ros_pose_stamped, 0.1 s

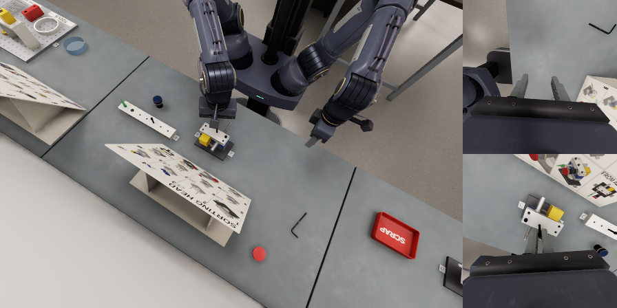R 509 19 1012, 0 0 -100, 50 -87 0, 8. L 403 319 1057, 0 0 -100, 100 0 0, 48. Base. Camera 838 204 1648, -37 -13 -92, -50 86 9
right_pose: {position: {x: 0.5088, y: 0.0187, z: 1.0121}, orientation: {x: -0.966, y: -0.257, z: -0.002, w: 0.001}}
right_gripper: {position: 0.0084}
left_pose: {position: {x: 0.4029, y: 0.3194, z: 1.0568}, orientation: {x: 0.707, y: 0.707, z: 0.002, w: 0.001}}
left_gripper: {position: 0.0479}
base: {forward: 0.0000, left: 0.0000, turn_left: 0.000}

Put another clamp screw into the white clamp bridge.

right_pose: {position: {x: 0.5088, y: 0.0188, z: 1.0069}, orientation: {x: -0.966, y: -0.257, z: -0.002, w: 0.001}}
right_gripper: {position: 0.0000}
left_pose: {position: {x: 0.4028, y: 0.3196, z: 1.0568}, orientation: {x: 0.707, y: 0.707, z: 0.002, w: 0.001}}
left_gripper: {position: 0.0474}
base: {forward: -0.0001, left: 0.0002, turn_left: 0.000}
